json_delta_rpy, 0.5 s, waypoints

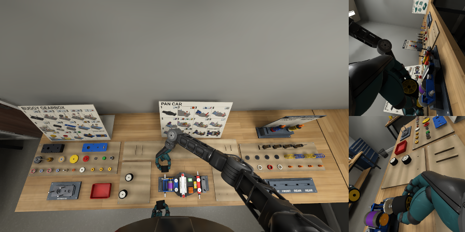R 199 61 55, -87 -19 -46, -2 94 -34, 38, tips 15 18 124, 25 70 125, 7 71 125, -10 43 56. L 10 68 119, 81 -8 -59, -21 89 -41, 38, tips 16 -16 124, 25 -69 125, 7 -69 125, -11 -43 56. Base. Head 0 69. Camera 216 0 887, 36 0 -93, 0 -100 0

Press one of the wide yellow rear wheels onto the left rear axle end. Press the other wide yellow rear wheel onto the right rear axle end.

{"right": {"position": {"x": -2.6, "y": -0.5, "z": -9.1}, "rotation": {"roll": -0.1, "pitch": -0.1, "yaw": -0.1}, "grip": 0.24, "thumb": {"thumb_x": 3.0, "thumb_y": 23.0, "thumb_z": -5.0}, "index": {"index_x": -1.8, "index_y": -12.4, "index_z": -3.0}, "middle": {"middle_x": -0.7, "middle_y": -10.6, "middle_z": -4.1}, "ring": {"ring_x": 0.0, "ring_y": 1.0, "ring_z": 0.0}}, "left": {"position": {"x": -8.5, "y": -17.1, "z": -67.7}, "rotation": {"roll": 6.5, "pitch": -8.4, "yaw": -8.7}, "grip": 0.25, "thumb": {"thumb_x": 2.0, "thumb_y": -23.0, "thumb_z": -5.0}, "index": {"index_x": -1.8, "index_y": 11.5, "index_z": -3.0}, "middle": {"middle_x": -0.5, "middle_y": 11.7, "middle_z": -4.0}, "ring": {"ring_x": 0.0, "ring_y": -0.1, "ring_z": 0.0}}, "head": {"pan": -0.1, "tilt": 0.0}}
